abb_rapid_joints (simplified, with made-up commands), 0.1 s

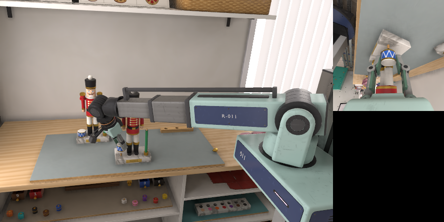R joints 37 80 117 117 -23 -90 115, 513 -457 97, -37 -22 -90, 51 -86 0, 37. Torso joints 698. Base. Camera 585 594 705, -23 -89 -38, -97 23 6
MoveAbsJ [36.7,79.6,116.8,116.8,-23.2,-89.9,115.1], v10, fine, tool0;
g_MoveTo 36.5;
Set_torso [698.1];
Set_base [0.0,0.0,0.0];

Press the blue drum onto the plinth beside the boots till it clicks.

MoveAbsJ [37.0,78.4,117.9,117.8,-22.7,-88.4,115.8], v80, fine, tool0;
g_MoveTo 0.2;
